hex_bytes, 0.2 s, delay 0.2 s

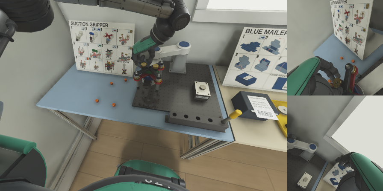R 289 -17 289, 1 100 0, 19 0 98, 96, tips 15 -12 123, 21 106 124, 4 106 125, -13 107 122, -28 104 102. L -7 292 397, -1 100 0, 95 1 -32, 19, tips 16 -29 124, 24 -63 125, 6 -63 125, -10 -40 65, -21 -39 59. Base. Head 11 45. Camera 480, -2 80 60, 100 3 0

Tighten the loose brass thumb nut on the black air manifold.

8008008008008008000008008008008008008008008008008008008008008008008058047F88048009E3FC47F583D82180E7E080A8067E18138008007E28007F37E9800800800800800
